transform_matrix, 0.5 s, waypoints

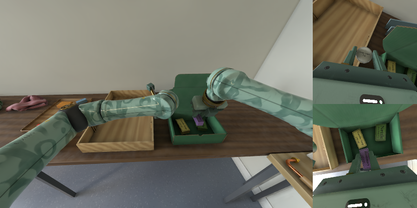R 579 -122 187, 38 7 -92, 21 -98 1, 25. L 610 90 165, 66 30 -68, 41 -91 -1, 46. Base. Head 8 37. Camera 208 13 505, 79 12 -60, 15 -99 0
right matrix: 0.900 0.210 0.382 0.579 0.197 -0.978 0.073 -0.122 0.389 0.009 -0.921 0.187; gripper: 0.025
left matrix: 0.628 0.406 0.663 0.610 0.270 -0.914 0.304 0.090 0.730 -0.012 -0.684 0.165; gripper: 0.046
base: 0.000 0.000 0.000
head: 0.148 0.639

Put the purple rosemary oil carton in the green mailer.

right matrix: 0.903 0.202 0.380 0.658 0.189 -0.979 0.070 -0.133 0.386 0.008 -0.922 0.093; gripper: 0.023
left matrix: 0.628 0.406 0.664 0.609 0.270 -0.914 0.304 0.090 0.730 -0.012 -0.684 0.165; gripper: 0.043
